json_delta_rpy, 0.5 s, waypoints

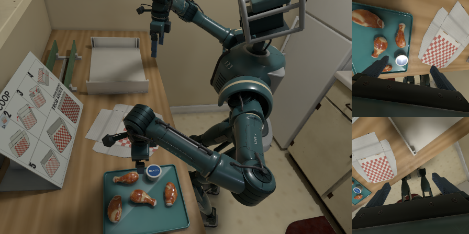R 416 -25 273, 0 0 -100, 0 -100 0, 110. L 349 425 143, 5 -27 -96, 27 -92 27, 110. Base. Camera 225 865 737, 6 -73 -68, -98 -18 12

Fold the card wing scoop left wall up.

{"right": {"position": {"x": 0.0, "y": -0.1, "z": 0.1}}, "left": {"position": {"x": 29.6, "y": -40.9, "z": -15.6}, "rotation": {"roll": 1.7, "pitch": 0.5, "yaw": -8.6}}, "base": {"forward": -0.2, "left": 0.0, "turn_left": 0.0}}
